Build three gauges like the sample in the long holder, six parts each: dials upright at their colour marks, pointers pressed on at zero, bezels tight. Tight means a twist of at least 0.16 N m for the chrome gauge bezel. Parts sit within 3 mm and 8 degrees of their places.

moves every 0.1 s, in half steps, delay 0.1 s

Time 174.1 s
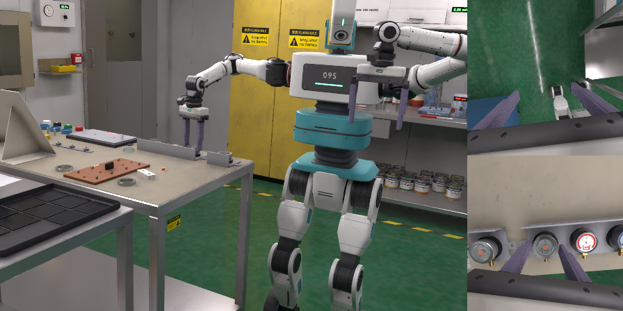C515 R463621725500600500420500560067e503536787 L608564594500600500412500547128e681508600

R500500500502394500500e498496500
R498500500500394500500
R500500500500394500500e500500500
R500500500500394500500
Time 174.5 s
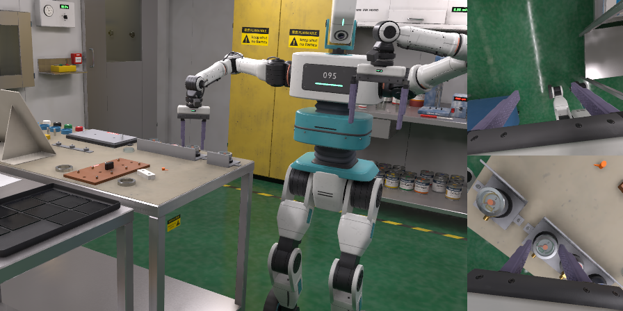C515 R463620725500600500401500484067e503535787 L607564594500600500412500547128e681508600

R500500500500392500500
R500500500500392500500e500500500
R500500500500394500500
R500500500500400500500
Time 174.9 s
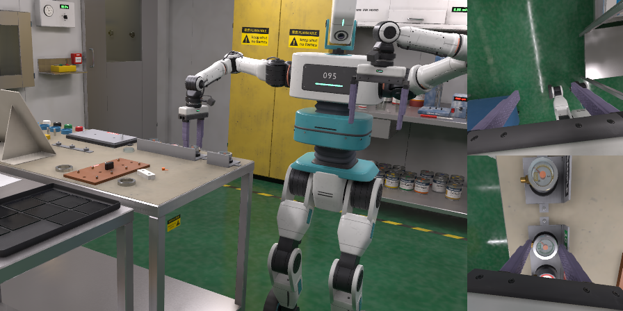C515 R463620725500600499444500417067e502534786 L608564594500600500412500547128e681509600

R500500500502422500500
R500500500502450500500e500504502
R500500500500476500500
hold
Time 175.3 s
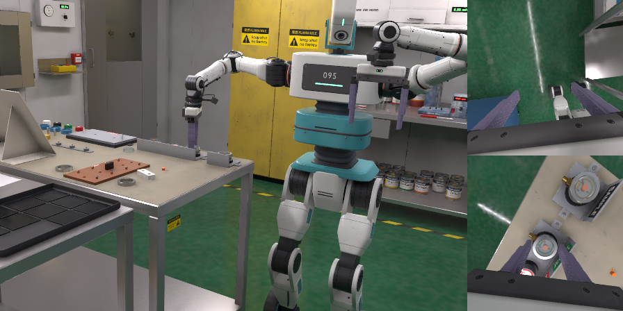C515 R463620725500600500492500400067e502534786 L607563594500600500412500547128e681508600

hold
R500500500500500500482
hold
hold
hold
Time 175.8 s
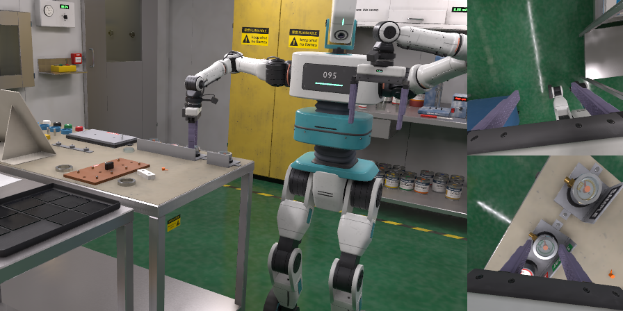C515 R463620725500600500493500400060e502534786 L607564594500600500412500547128e681508600

hold
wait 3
R500502500500516500500
R500502500500538500500
R500504500500568500500
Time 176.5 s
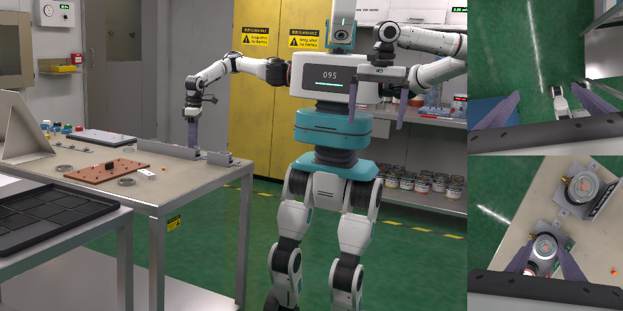C515 R463620725500600500485500401059e502534786 L608564594500600500412500547128e682508600

R500504500500592500500e500506500
R500502500500604500500
R500502500500608500500
R500502500500608500500e502506502
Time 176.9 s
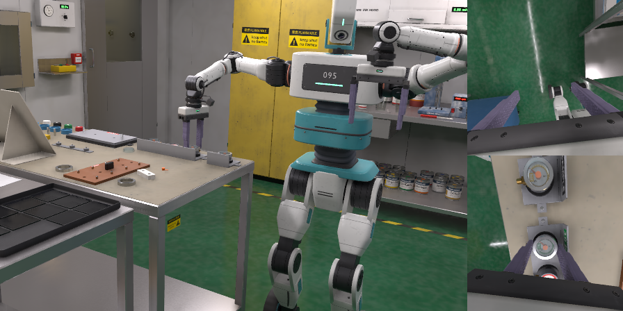C515 R463621725500600500432500427059e502534786 L608564594500600500412500547128e682508600

R500502500500606500500
R500502500498606500500e504508503
R500502500498608500500
R500502500500608500500e502504502
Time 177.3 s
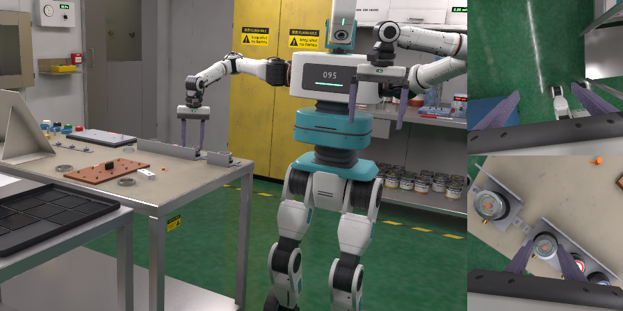C515 R463621725500600500400500509059e502535786 L607564594500600500412500547128e681508600

R502502500500606500500
R502502500500606500500e500506500
R502502500498606498500
R502502500498606498500e500508500
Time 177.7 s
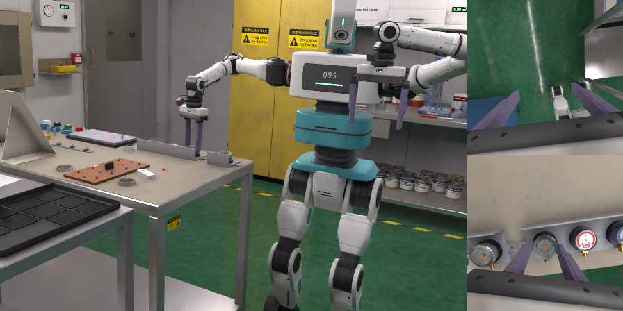C515 R463621725500600500438500579059e503536787 L607564594500600500412500547128e681508600

R502502498500608500500
R502502498500608500500e500508502
R502502498498606498500
R500502500498606500500e500504500
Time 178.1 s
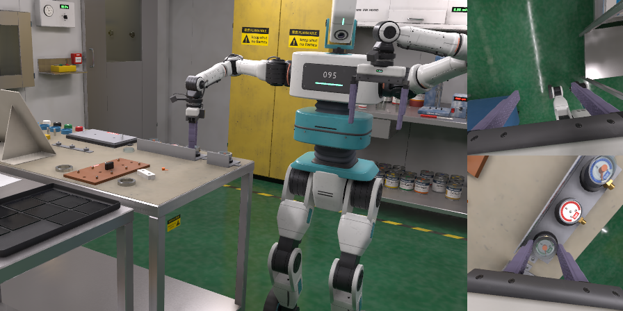C515 R463621725500600500515500599059e503537787 L607564594500600500412500547128e682508600

R500502500498606500500
R500502498498608500500e504510501
R500502498498608500500
R500502498498606500500e504510501
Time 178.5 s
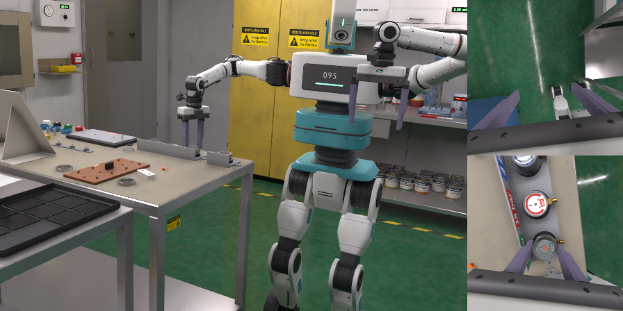C515 R463621725500600500582500557059e503538787 L608564594500600500412500547128e682508600

R500502498498602500500
R500502498500578500500
R500502500500550500510
R500502500500524500508
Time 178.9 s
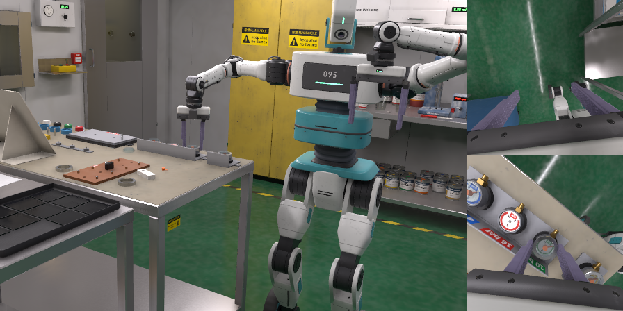C515 R463621725500600500600500495059e503539787 L608564594500600500412500547128e682508600

hold
hold
hold
hold
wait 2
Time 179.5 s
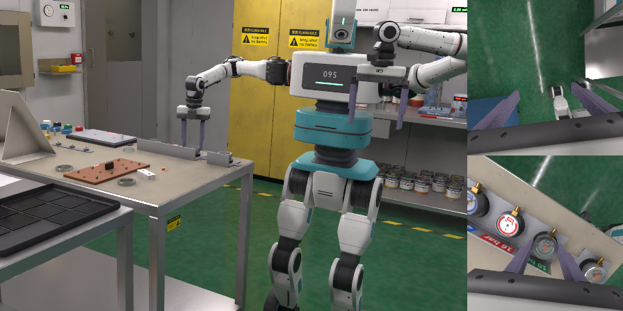C515 R463621725500600500599500489059e503539787 L608564594500600500412500547128e682508600

hold
hold
R500498500500498500500
R500498500500484500500e500504500
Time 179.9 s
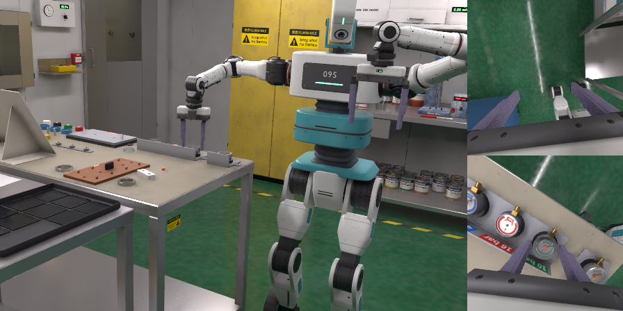C515 R463621725500600500599500489067e503539787 L607564594500600500412500547128e682508600

R500498500500464500500
R500500500500438500500e504502503
R498500500500414500500
R498500500500404500500e498492500
